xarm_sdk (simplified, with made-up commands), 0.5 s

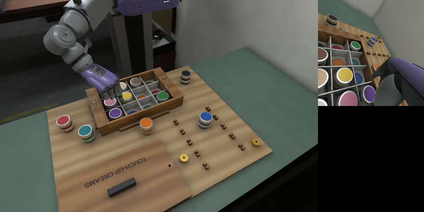R 579 -340 920, 0 0 -100, 71 70 0, 33, tips 15 12 122, 15 83 123, 7 36 87, -9 32 78, -19 33 70. Base. Camera 1060 -397 1384, -59 30 -75, 45 89 0
arm.set_servo_cartesian([578.9, -340.3, 919.8, -180.0, 0.0, 134.4])
arm.set_gripper_position(299)
arm.move_thumb(14.8, 12.0, 122.2)
arm.move_index(15.3, 83.4, 123.0)
arm.move_middle(6.5, 36.1, 86.7)
arm.move_ring(-9.0, 31.6, 77.9)
arm.move_little(-18.8, 32.6, 70.2)
base.move(0.0, 0.0, 0.0)

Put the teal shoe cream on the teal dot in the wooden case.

arm.set_servo_cartesian([627.6, -443.5, 910.8, -179.9, 0.1, 134.3])
arm.set_gripper_position(300)
arm.move_thumb(14.9, 11.8, 122.1)
arm.move_index(15.2, 83.2, 123.1)
arm.move_middle(6.4, 36.1, 86.5)
arm.move_ring(-9.1, 31.5, 77.3)
arm.move_little(-18.3, 32.9, 70.6)
base.move(-0.2, -0.2, 0.0)
